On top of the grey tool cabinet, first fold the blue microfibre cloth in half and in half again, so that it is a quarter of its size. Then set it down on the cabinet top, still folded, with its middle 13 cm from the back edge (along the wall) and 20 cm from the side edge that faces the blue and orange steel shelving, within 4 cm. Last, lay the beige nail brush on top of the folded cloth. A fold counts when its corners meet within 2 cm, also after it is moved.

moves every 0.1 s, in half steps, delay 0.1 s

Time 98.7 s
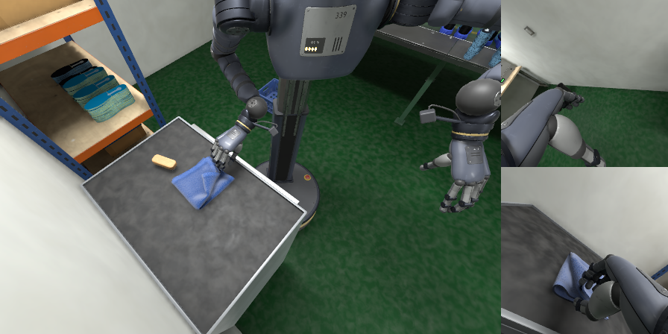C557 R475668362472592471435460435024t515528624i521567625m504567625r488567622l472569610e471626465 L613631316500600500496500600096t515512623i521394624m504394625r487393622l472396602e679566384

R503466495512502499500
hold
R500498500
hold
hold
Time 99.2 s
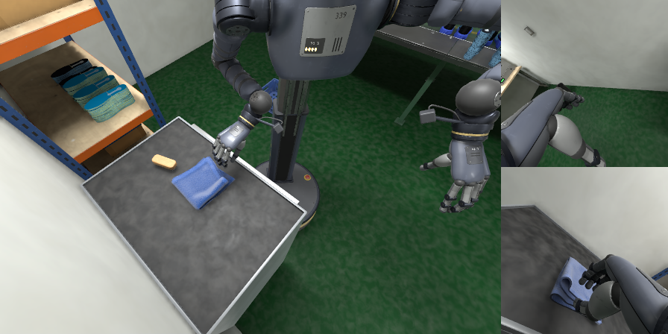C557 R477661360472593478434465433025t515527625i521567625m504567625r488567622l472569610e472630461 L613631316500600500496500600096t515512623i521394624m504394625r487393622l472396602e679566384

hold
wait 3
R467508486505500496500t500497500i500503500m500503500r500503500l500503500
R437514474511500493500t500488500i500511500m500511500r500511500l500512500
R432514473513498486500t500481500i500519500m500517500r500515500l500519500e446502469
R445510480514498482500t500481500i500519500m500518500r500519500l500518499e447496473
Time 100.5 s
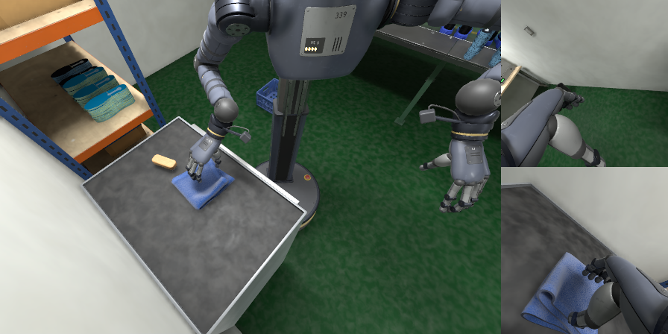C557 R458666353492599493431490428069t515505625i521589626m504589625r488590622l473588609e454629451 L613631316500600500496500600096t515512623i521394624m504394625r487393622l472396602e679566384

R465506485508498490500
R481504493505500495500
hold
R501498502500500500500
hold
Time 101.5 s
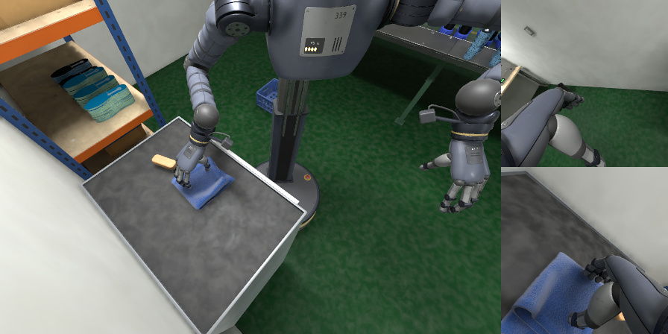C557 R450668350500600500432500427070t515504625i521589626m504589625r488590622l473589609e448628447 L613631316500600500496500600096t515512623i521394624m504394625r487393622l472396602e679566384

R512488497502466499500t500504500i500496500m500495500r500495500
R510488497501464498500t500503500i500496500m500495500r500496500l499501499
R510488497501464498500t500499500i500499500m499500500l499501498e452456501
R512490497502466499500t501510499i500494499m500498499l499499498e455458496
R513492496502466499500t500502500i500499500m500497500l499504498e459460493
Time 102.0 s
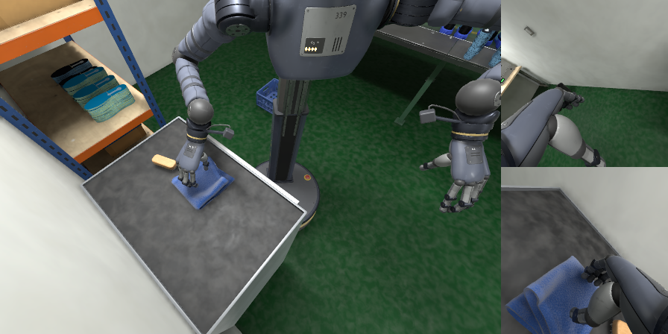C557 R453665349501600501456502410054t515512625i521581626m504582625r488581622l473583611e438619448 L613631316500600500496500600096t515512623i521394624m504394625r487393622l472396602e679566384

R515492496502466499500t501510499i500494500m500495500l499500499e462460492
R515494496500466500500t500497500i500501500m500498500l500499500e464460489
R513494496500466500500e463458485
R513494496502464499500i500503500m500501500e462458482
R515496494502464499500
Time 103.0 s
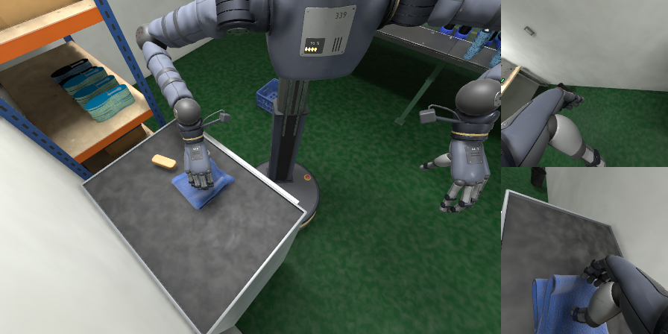C557 R461662347499600505520505402050t515514624i521579625m504579625r488580622l473582609e418597437 L613631316500600500496500600096t515512623i521394624m504394625r487393622l472396602e679566384

R518500497502466499500
R515500496502466499500e479464460
R517500495501464502500e486476463
R517500495501466502500e484472459
R515498496502468499500e485464452
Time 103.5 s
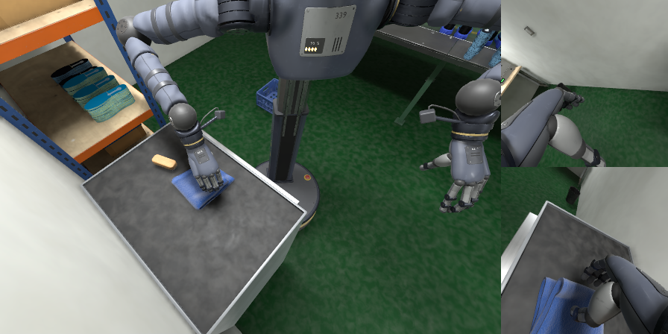C557 R466662346497600505550506414050t515514624i521579625m504579625r488580622l473582609e412587426 L613631316500600500496500600096t515512623i521394624m504394625r487393622l472396602e679566384

R510500497502480499500e489474468
Re495488489
hold
hold
hold
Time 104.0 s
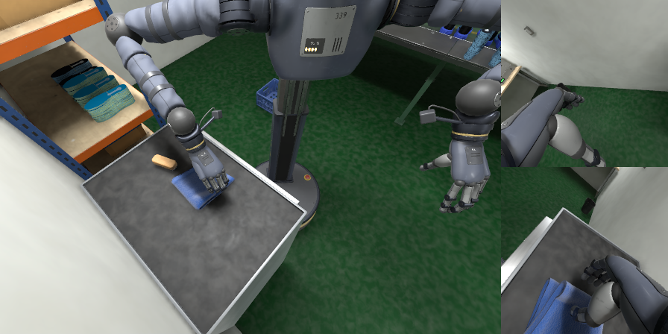C557 R468662345496600506563507422050t515514624i521579625m504579625r488580622l473582609e410582420 L613631316500600500496500600096t515512623i521394624m504394625r487393622l472396602e679566384

R505518503
R508536506500498500500
R505540503
R502536501
R500526500
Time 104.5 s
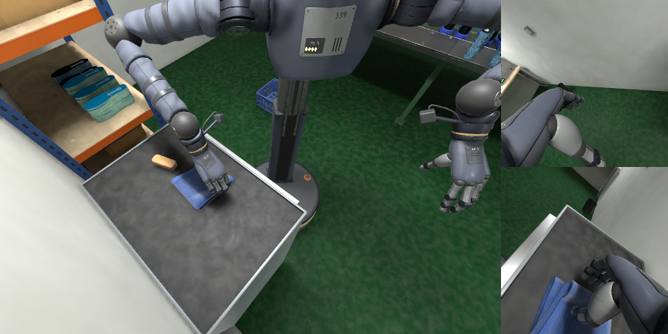C557 R469667346495600506563507423050t515514624i521579625m504579625r488580622l473582609e410583417 L613631316500600500496500600096t515512623i521394624m504394625r487393622l472396602e679566384

R500514500
hold
hold
R500500500
hold
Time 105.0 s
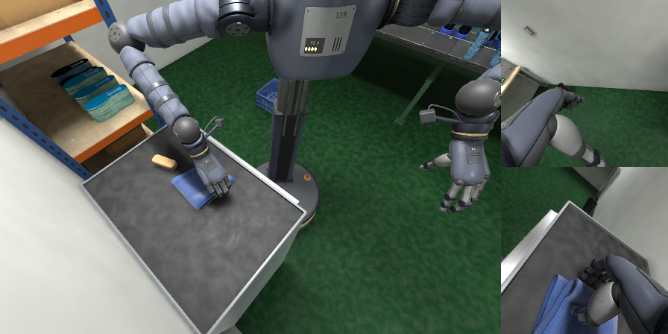C557 R469671346495600506563507423050t515514624i521579625m504579625r488580622l473582609e410586417 L613631316500600500496500600096t515512623i521394624m504394625r487393622l472396602e679566384

Rt500504500i500496500m500496500r500495500l500496500
Rt500505500i500495500m500495500l500495500
R500500500500502500500t500505500i500495500m500495500r500495500l500495500
Rt500504500i500495500m500495500r500494500l500495500
Rt500504500i500495500m500495500r500494500l500495500
Rt500504500i500495500m500495500r500494500l500495500
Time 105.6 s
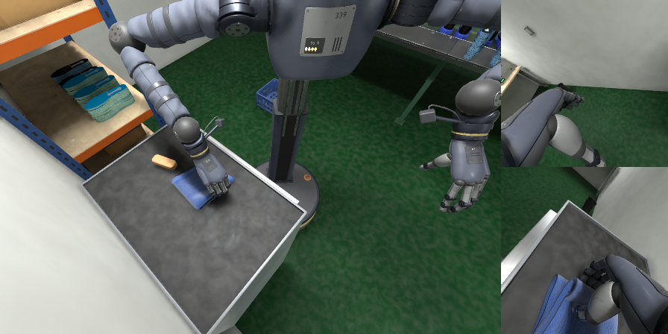C557 R469671346496600506562507422039t515519624i521573625m504574625r488574622l472576609e411587417 L613631316500600500496500600096t515512623i521394624m504394625r487393622l472396602e679566384

Rt500504500i500495500m500495500r500494500l500495500
Rt500504500i500495500m500495500r500494500l500495500
Rt500504500i500495500m500495500r500494499l500495500
Rt500504500i500495500m500495500r500494499l500495500
Rt500504500i500495500m500495500r500494500l500495500
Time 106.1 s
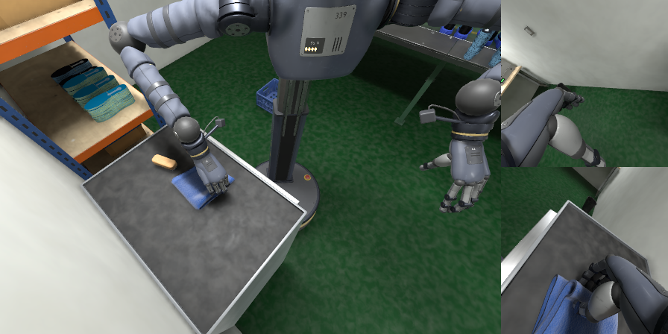C557 R469671346496600506562507422025t515525624i521565625m504566625r488564622l472568609e411587417 L613631316500600500496500600096t515512623i521394624m504394625r487393622l472396602e679566384

Rt499505500i500495500m500495500l500495500
Rt499505500i500494500m500495500r500495500l500495500
Rt500505500i500494500m500495500r500494500l500495500
Rt500505500i500494500m500495500l500495500
Rt500505500i500494500m500495500r500495500l500495500
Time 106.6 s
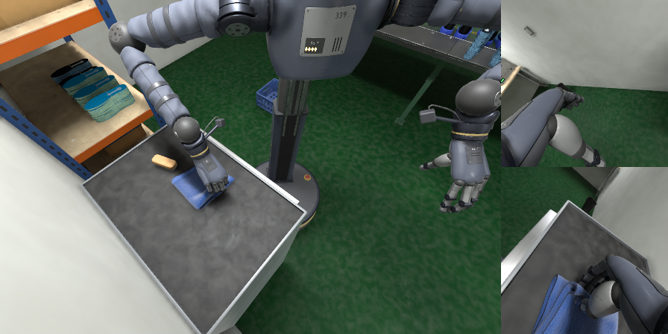C557 R469671346496600506562507422011t515532624i521557626m504558625r488556622l472560609e410587417 L613631316500600500496500600096t515512623i521394624m504394625r487393622l472396602e679566384

Rt500505500i500494499m500495500r500494500l500495500
Rt500506500i500493499m500495500r500494500l501495500
Rt500508499i500494498m500494499l501494500
Rt500504499m500494499
Rt501516495i499491497m500495498
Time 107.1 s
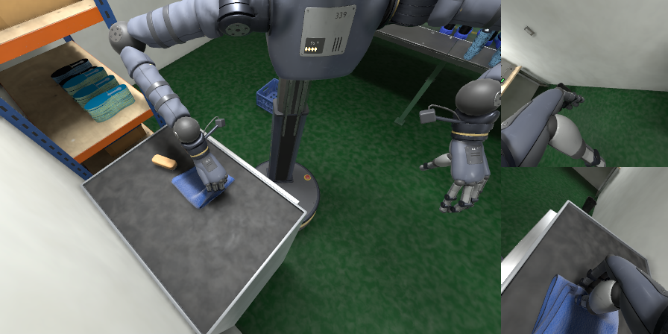C557 R469671346496600506562507422003t515534626i521552626m504552626r488548622l472552609e410587417 L613631316500600500496500600096t515512623i521394624m504394625r487393622l472396602e679566384

Rt503532487i498484493m501492495
R502498506499496498500t505544477i497477489m502489493
R501496512499492498500t506544476i497476488m502488493
R503498518500490500500
R503500518500488500500
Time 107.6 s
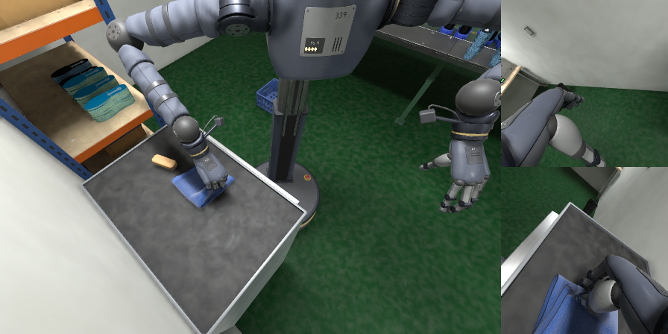C557 R469671347496600505565506425000t516536625i522551626m508551626r488547622l473549609e410583416 L613631316500600500496500600096t515512623i521394624m504394625r487393622l472396602e679566384

R501500518500490500500
R500500516500492500500
R499502513500492500500t505543476
R500502508
R499502504500498500500
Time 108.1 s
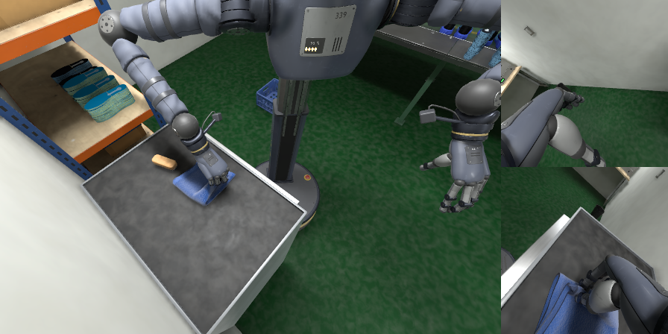C557 R469671351496600505571506430000t516536625i522551626m508551626r488547622l473549609e409578414 L613631316500600500496500600096t515512623i521394624m504394625r487393622l472396602e679566384

hold
R500500500
hold
hold
R498490501
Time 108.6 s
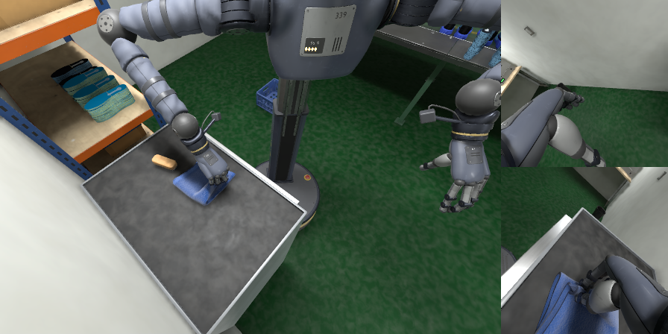C557 R469671352496600505572506431000t516536625i521551626m508551626r488547622l473549609e409578414 L613631316500600500496500600096t515512623i521394624m504394625r487393622l472396602e679566384

R497478503501500502500
R498476509
R502482514
R505490517500498500500e506518538
R507496519500496500500e509520531
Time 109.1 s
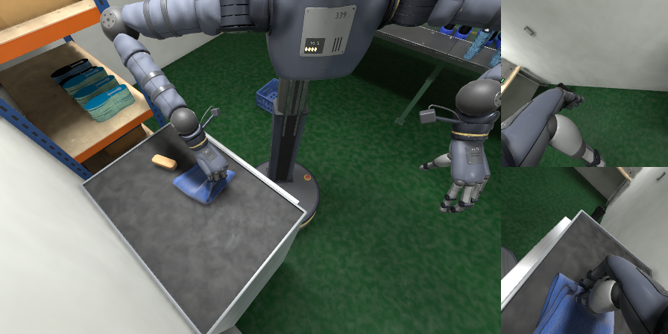C557 R469667353495600505572507431000t516536625i521551626m508551626r488547622l473549609e409579420 L613631316500600500496500600096t515512623i521394624m504394625r487393622l472396602e679566384

R509502516500494500500e506516521
R508506514e504510513
R505504509500498500500e503506510
Re503504503
hold
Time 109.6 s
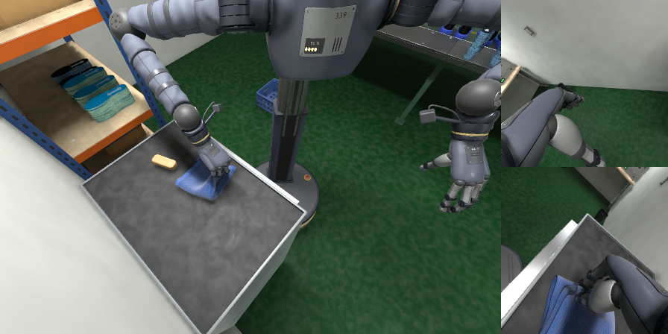C557 R471667357495600504574507433000t516536625i521551626m508551626r488547622l473549609e411582426 L613631316500600500496500600096t515512623i521394624m504394625r487393622l472396602e679566384

R500500500
R500502500
R505508503502498499500e499506498
R508516508502496499500e500510500
R512516513500492500500e503514503
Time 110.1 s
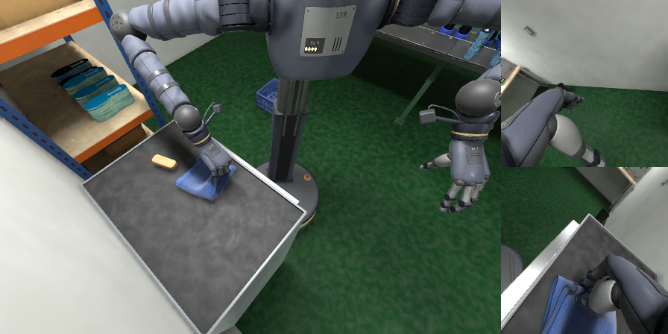C557 R471668358495600505575507434000t516536625i521551626m508551626r488547622l473549609e411583426 L613631316500600500496500600096t515512623i521394624m504394625r487393622l472396602e679566384

R513512515500490500500e504514507
R513508517500490500500e503508503
R513504517500492500500
R511502518500492500500
R509500518500490500500
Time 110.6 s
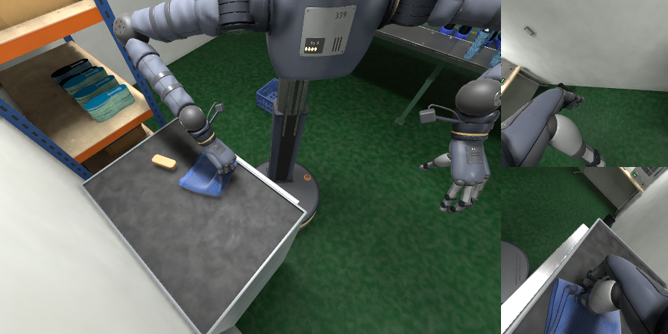C557 R475671362494600505580508440000t516536625i521551626m508551626r488547622l473549609e411586427 L613631316500600500496500600096t515512623i521394624m504394625r487393622l472396602e679566384

R506500515500492500500
R504500513500494500500e502502514
Re504508515
hold
hold
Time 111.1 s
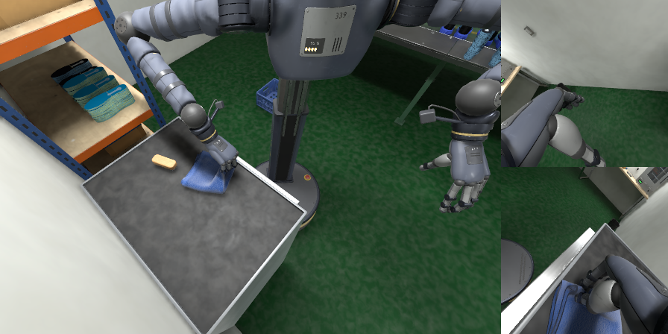C557 R476671365494600504583507445000t516536625i521551626m508551626r488547622l473549609e412585429 L613631316500600500496500600096t515512623i521394624m504394625r487393622l472396602e679566384

R500500500
R501500502
R502500506
R502498508499502498500e508510521
R502498506e508510521
R501500504500500500500
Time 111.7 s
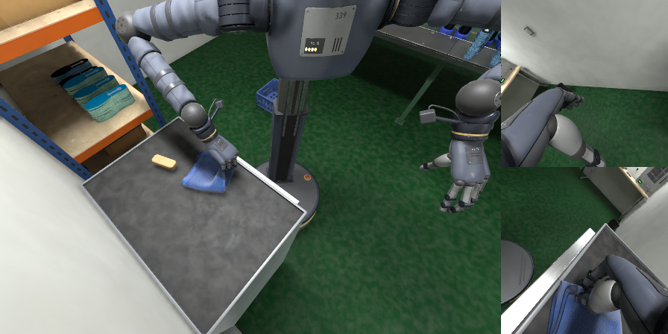C557 R476671366495600504583507444000t516536625i521551626m508551626r488547622l473549609e413586431 L613631316500600500496500600096t515512623i521394624m504394625r487393622l472396602e679566384

hold
hold
R499500498t505543477
R501500498t503532485i498485493m497493495r499504500l499504501
R506500498t500510495i499501498m497504498r499515501l498512501
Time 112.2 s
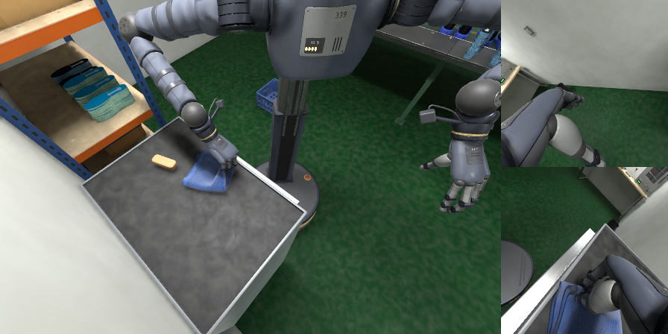C557 R476671366495600504583507444000t516536625i521551626m508551626r488547622l473549609e413587432 L613631316500600500496500600096t515512623i521394624m504394625r487393622l472396602e679565384

R508500498t499493499i500513500m498512500r500516500l500518500
R510498497t500489499i501516500m499514500r501511499
R513498496t500487500i501514499m499513500r501508499l501507499
R515496494t500493501i500505500m499505500l500503499
R517496495t500499501i500499500r500503500
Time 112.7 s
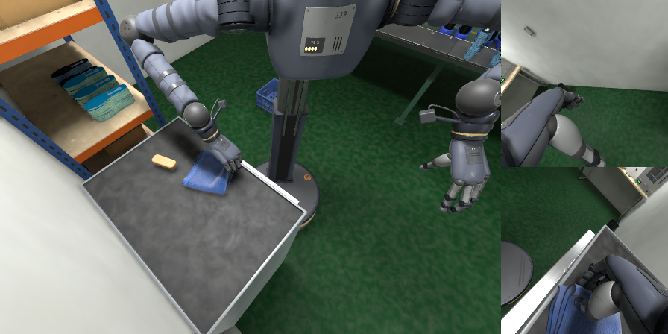C557 R478671365495600504583507444023t515528624i521567626m504566625r488564621l472567609e413589431 L613631316500600500496500600096t515512623i521394624m504394625r487393622l472396602e679565384

R519494495
R521490494498498501500m500499500
R523486494
R523484494500500500500
R519480495
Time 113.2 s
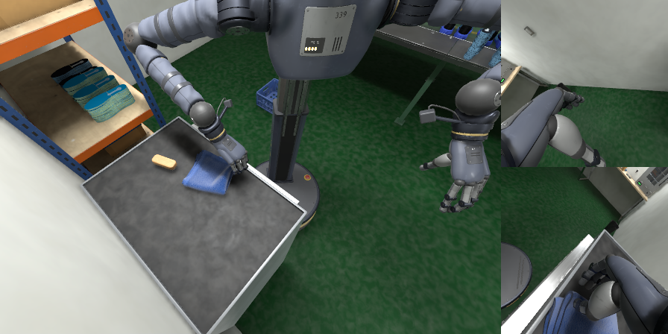C557 R484669364494600504583507445025t515527625i521566626m504567625r488567621l472568609e414594429 L613631316500600500496500600096t515512623i521394624m504394625r487393622l472396602e679565384

R512476497
R498468501
R488464503
R490476503
R496492501
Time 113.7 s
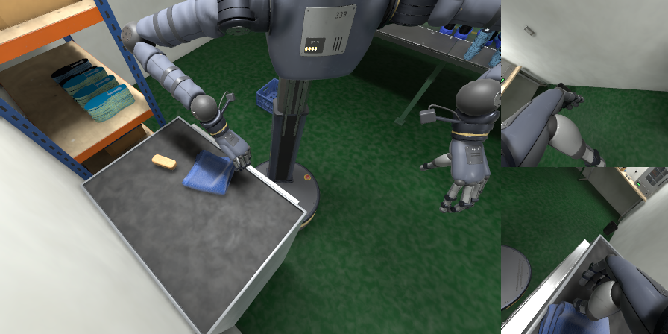C557 R485661363494600504583507444024t515527625i521566626m504566625r488567621l472568609e413591428 L613631316500600500496500600096t515512623i521394624m504394625r487393622l472396602e679565384

hold
R500500500
R498500501500502500500t500497500i500503500m500503500r500503500l500504500
R489500497500516500500t500488500i500512500m500512500r500512500l501511500
R478500496499530498500t500480500i500520500m500520500r500516501l499520500
R472502497499536498500t500481500i500519500m500518500r500515501l500518499
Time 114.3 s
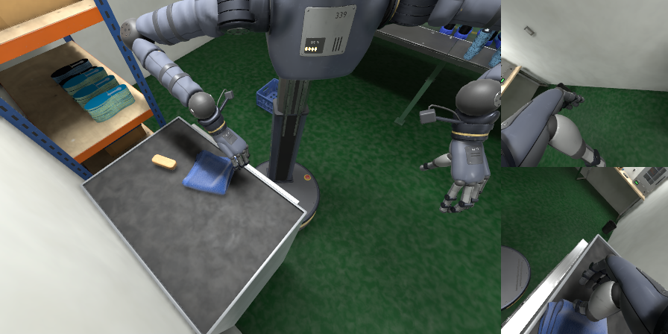C557 R483660363495600504578507438039t515520625i521574626m504574625r488574622l472576609e415592434 L613631316500600500496500600096t515512623i521394624m504394625r487393622l472396602e679565384

R470502498499536498500m500512500r500512500l500511499
R472504495499538496500m500505500
R472504495499538496500r500504499
R472504495499536498500
R474506497499536498500
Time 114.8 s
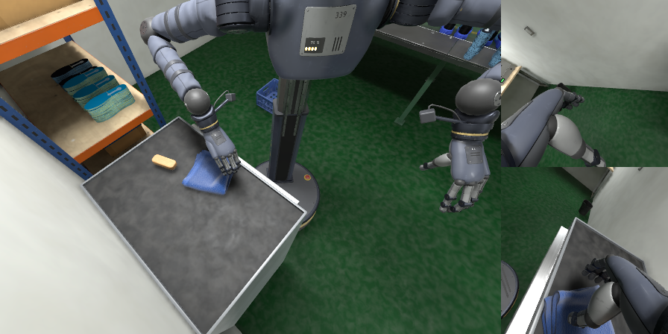C557 R476661362500600505553504415070t515504625i521589626m504589625r488589622l472591608e424599449 L613631316500600500496500600096t515512623i521394624m504394625r487393622l472396602e679565384

R474508497498538499500
R474508497498538501500
R474506497499536502500
R476508494499536502500
R476510494499536502500
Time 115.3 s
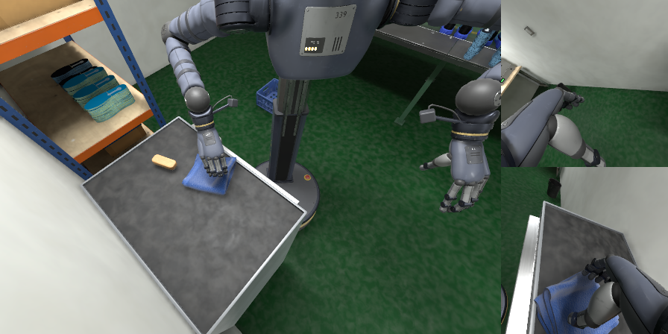C557 R469663361502600503524503403070t515504625i521589626m504589625r488590621l472591608e434606457 L613631316500600500496500600096t515512623i521394624m504394625r487393622l472396602e679565384

R474510497499536502500
R474510497497536503500
R477512498497536503500
R477512498499536502500
R479510498499534502500
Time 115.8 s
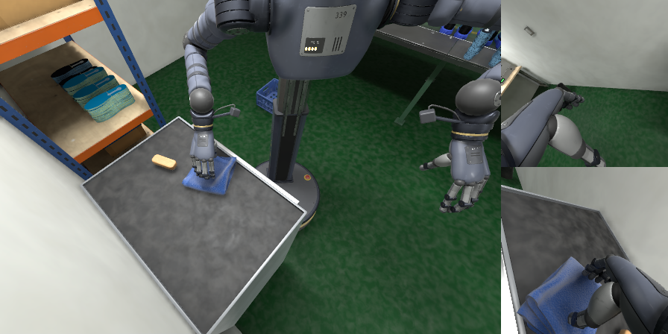C557 R462666360500600501487501401070t515504625i521589626m504589625r488590621l472591608e453619463 L613631316500600500496500600096t515512623i521394624m504394625r487393622l472396602e679565384

R487506497500522500500
hold
hold
R498500501
hold
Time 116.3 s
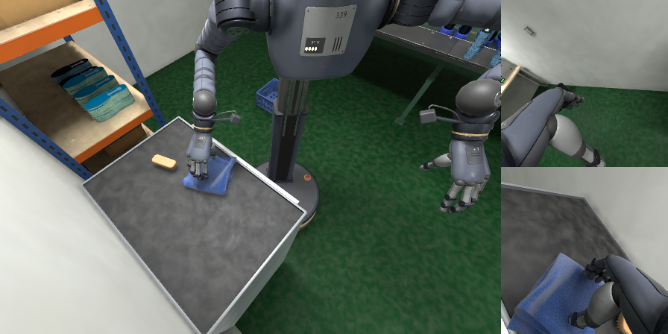C557 R459667360500600501474501404070t515504625i521589626m504589625r488590621l472591608e457622463 L613631316500600500496500600096t515512623i521394624m504394625r487393622l472396602e679565384

hold
R501518502498500501500
R499534504
R499538504
R501530502
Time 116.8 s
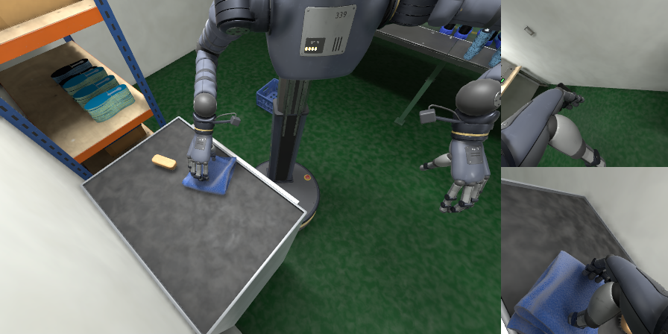C557 R459671360500600500474500404070t515504625i521589626m504589625r488590621l472591608e459622464 L613631316500600500496500600096t515512623i521394624m504394625r487393622l472396602e679565384

R500520500
R500512500t501503500i500498500m500498500r500495500l500495501
R499508498500506500500t501510500i499495500m500497500
R496504495500512500500t501517499i499491500m500495499r500495500
R495504491502520499500t501513500m500495500r500496500l500497500
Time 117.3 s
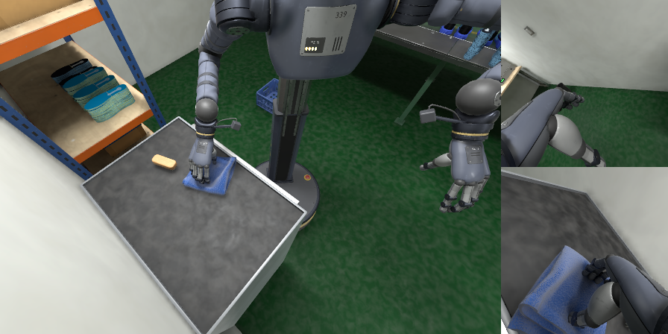C557 R459675360500600499472499404066t515507625i521588626m504588625r488586621l472587609e461623464 L613631316500600500496500600096t515512623i521394624m504394625r487393622l472396602e679565384

R494504487502526499500t500507499i500494500m500495500r500494500l500495500
R494504485500530500500t500503499i500495499m500494500r500491500l500492500e533532476
R492504486500532500500t500501499m500495500r500492500l500492500e516526475
R489504484502534501500i500497500m500496500r500493500l500494500e507526471
R492504486502532499500l500496500e506524469
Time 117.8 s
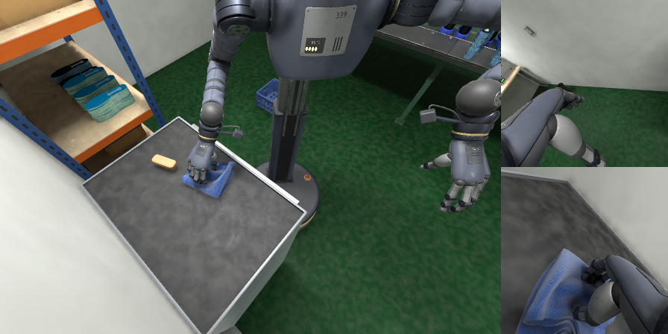C557 R458675357500600499451499413045t515518624i521577625m504578625r488577622l472578609e469630459 L613631316500600500496500600096t515512623i521394624m504394625r487393622l472396602e679566384

R492504488500528500500t501500501m500499501r500497500e505518474
R495504489500522500500r500497500l500498500e504514478
R496502493500514500500m500499500l500498500
R497502497502508499500t501502500i501500500m500499500r500498500
R498494499r500498500l500498500
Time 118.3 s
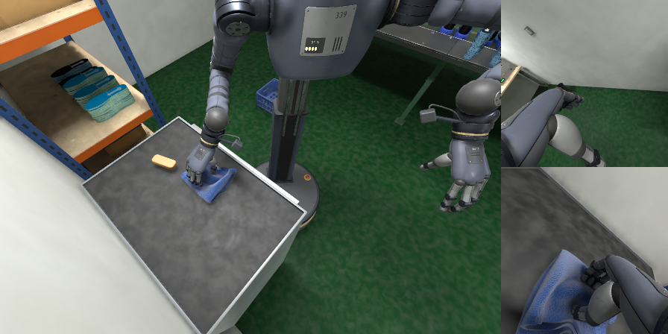C557 R456675354500600499433499426044t514516625i521575625m504575625r488571622l472573609e470635453 L613631316500600500496500600096t515512623i521394624m504394625r487393622l472396602e679566384

R499484498500502500500
R500472500
R500466500i499499500m500499500
R500474500t500497500i499504500m500504500r500510500l501510500
Rt500489500i500512500m500513500r500514501l500518500
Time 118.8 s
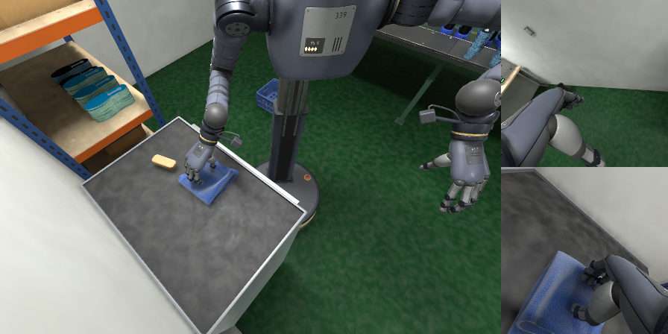C557 R456670353500600500432499427042t515518624i521575625m504574625r488569622l472572609e470636452 L613631316500600500496500600096t515512623i521394624m504394625r487393622l472396602e679566384

Rt500487500i500514500m500515500r500515501l501515500
Rr500512500
Rl500504499
Rt500504500i500498500m500498500r500499499l500500499
R507500517495500505500t500512500i500488500m500489500r500489499l500491500e504484528
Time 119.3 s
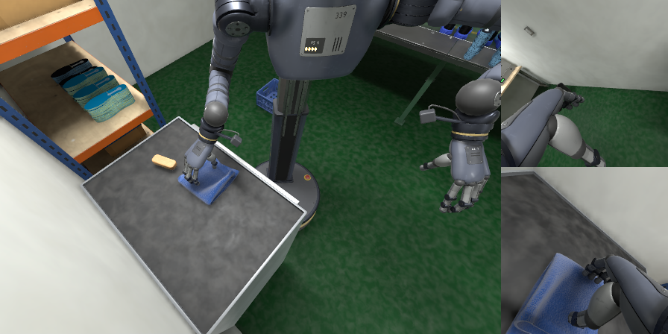C557 R456669353500600500432499427069t515505624i521589625m504589625r488589622l472590609e469636451 L613631316500600500496500600096t515512623i521394624m504394625r487393622l472396602e679566384

R516500541489500511500i500488500m500488500l500489500e502458566
R522502556481500515500t500506500i500497500m500499500r500495500l500496499e507438585
R524500556479500520500t500499500i500499500m500499500l500501499e515434585
R522500548482500517500t500504500i500497500m500498500r500498500l500499500e512442565
R516500535488500510500t501519496i500487498m500492499e497454542
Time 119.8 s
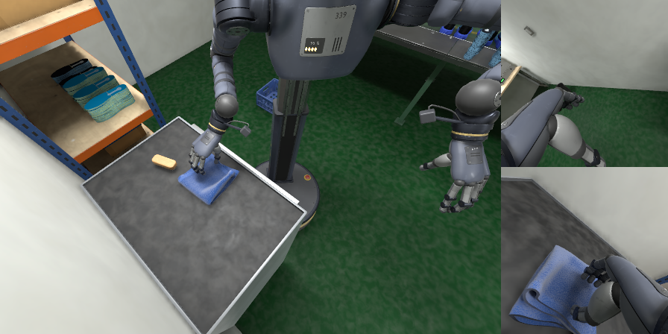C557 R460669363488599488433483428050t515515625i521580625m504582625r488579621l473581609e471625467 L613631316500600500496500600096t515512623i521394624m504394625r487393622l472396602e679566384

R507502519495500504500t500502500i500498500m500497500e489472522
R502502506
R500502500500500500500m500501501
R500500500
hold
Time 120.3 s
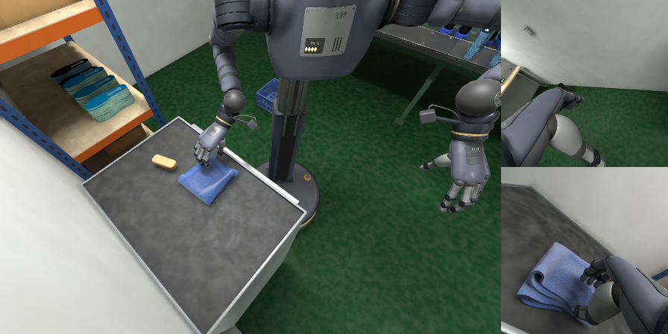C557 R462669367484597483434476429043t515519624i521576625m504577625r488577621l473579609e471618473 L613631316500600500496500600096t515512623i521394624m504394625r487393622l472396602e679566384

R497508505505496496500
R493520512511490489500
R491528513511490489500
R491526507507496494500
R497518503503500497500
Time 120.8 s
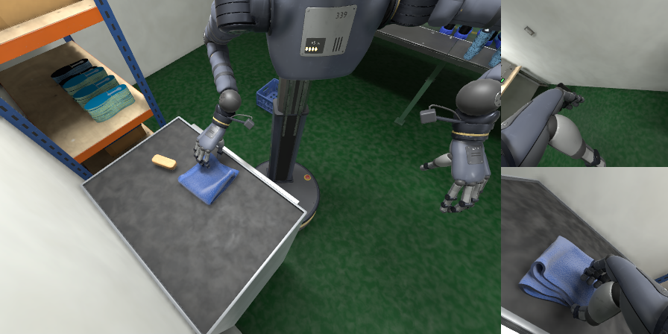C557 R461672369490599488436484425044t515517625i521576625m504577626r488577621l473579609e465616473 L613631316500600500496500600096t515512623i521394624m504394625r487393622l472396602e679566384

hold
hold
hold
Rt500503500i500499500m500498500r500499500l500499500
R496500499t500506500i500495500m500494500r500495500l500495500
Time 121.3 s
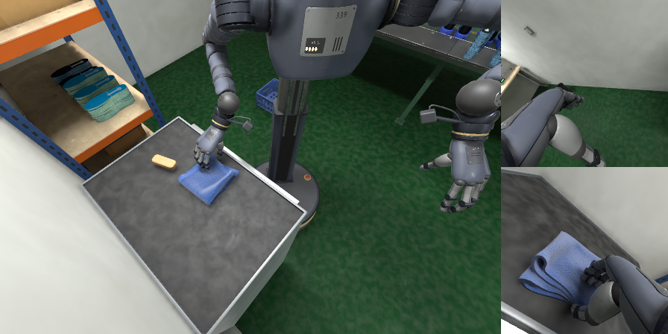C557 R461675370491599489436486424044t515517625i521576625m504577626r488577621l473579609e464616472 L613631316500600500496500600096t515512623i521394624m504394625r487393622l472396602e679566384

hold
R500500500t500505500i500495500m500494500r500496500l500495500
Rt500505500i500495500m500494500r500496500l500495500
Ri500495500m500494500r500496500l500495500
Rt500505500i500495500m500494500r500496500l500495500
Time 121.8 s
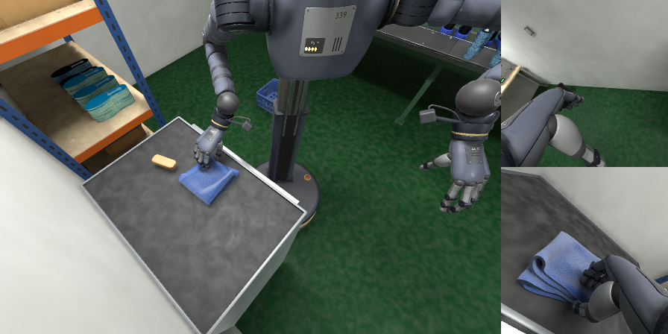C557 R461675370491599489436486424029t515525625i521569625m504568626r488570621l473571609e464616472 L613631316500600500496500600096t515512623i521394624m504394625r487393622l472396602e679566384

Rt500505500i500495500m500494500r500496500l500495500
Rt500505500i500495500m500494500r500496500l500495500
Rt500505500i500494500m500493499r500496500l500495500
Rt500505500i500494500m500493499r500496500l500495500
Rt500506500i500494500m500493500r500496500l500495500
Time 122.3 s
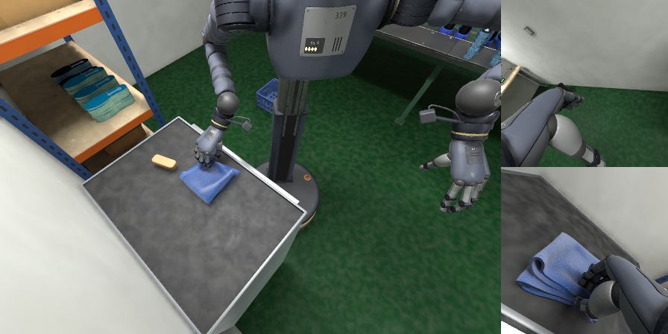C557 R461675370491599489436486424016t515531625i521563626m504561626r488564621l472564609e464616472 L613631316500600500496500600096t515512623i521394624m504394625r487393622l472396602e679566384

Rt500506500i500493500m500494500r500496500l500495500
Rt500507499i500493499m500493499r500496500l500495500
Rt500508499i500492499m500492499r500496500l500495500
Rt500504499i500491499m500492499r500496500l500494500
Rm500497498r500496500l500494500
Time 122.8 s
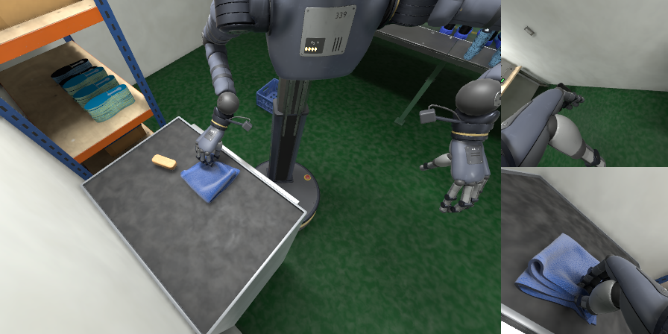C557 R461675370491599489436486424007t515534626i521557626m504554627r488558621l472556609e464616472 L613631316500600500496500600096t515512623i521394624m504394625r487393622l472396602e679566384

Rt501514496i499492497m501494497r500492500l501494500
Rt503531489i498486494m501490495r500491500
Rt505544479i498479489m502486493
Rt506546475i498476488m502485492
hold
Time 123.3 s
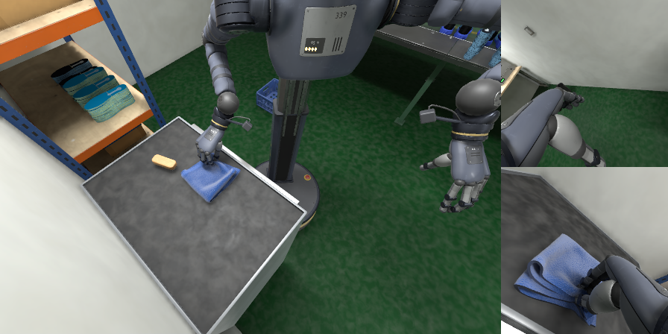C557 R461675370491599489436486424003t515535626i520554626m505553627r488548622l473549609e464616472 L613631316500600500496500600096t515512623i521394624m504394625r487393622l472396602e679566384

R500500500501500502500
R500492500497498505500
R499482498492498508500t505544476i497475488m504486493
R497472497486500510500e516490514
R495470495485500513500t505544476m504485492
